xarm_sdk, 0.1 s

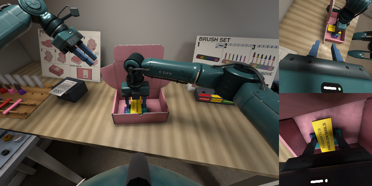R 468 14 826, 0 0 -100, 6 -100 0, 64. L 540 189 1017, 1 -61 -79, -100 -4 2, 40. Base. Head 0 42. Camera 113 0 1220, 74 0 -67, -1 -100 0
right.set_servo_cartesian([468.5, 14.1, 825.7, 179.9, 0.1, 3.3])
right.set_gripper_position(491)
left.set_servo_cartesian([539.6, 188.9, 1016.7, 178.8, -37.9, -87.2])
left.set_gripper_position(307)
base.move(0.0, 0.0, 0.0)
head.move(-0.3, 42.0)

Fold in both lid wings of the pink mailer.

right.set_servo_cartesian([468.5, 14.0, 825.4, 179.9, 0.0, 3.3])
left.set_servo_cartesian([539.5, 188.8, 1017.0, 178.8, -37.9, -87.2])
